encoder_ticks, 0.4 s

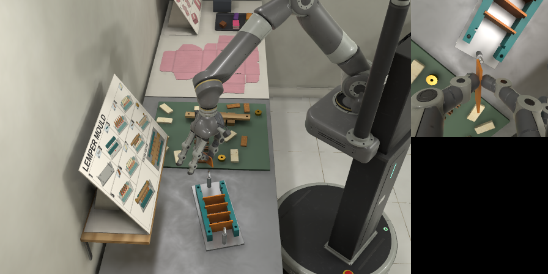R joints -33 36 38 98 -36 60 -22, 310 519 164, -7 8 -99, 12 99 8, 0, tips 0 -12 176, 30 101 174, 0 11 178, -30 104 172. Torso joints 710. Base. Camera -472 1307 1269, 52 -52 -68, -72 -70 -2
1672,2456,2482,3159,1636,2735,1795,0,0,-12,176,30,101,174,0,11,178,-30,104,172,710,0,0,2048

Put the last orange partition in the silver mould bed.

1669,2529,2570,3103,1543,2852,1347,0,0,-6,174,30,101,174,0,3,175,-30,104,173,710,0,0,2048
